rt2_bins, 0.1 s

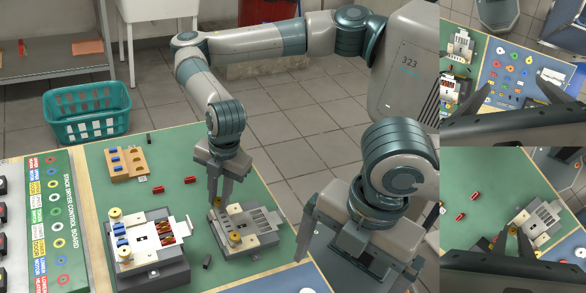R 548 -263 81, 0 -1 -100, -20 98 -1, 25. L 682 92 294, 0 0 -100, 0 100 0, 128. Base. Camera 1069 154 845, -58 -48 -66, -67 74 5

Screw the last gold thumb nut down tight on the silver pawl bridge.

0 128 128 127 128 128 128 255 128 128 128 128 128 128 0 128 128 128
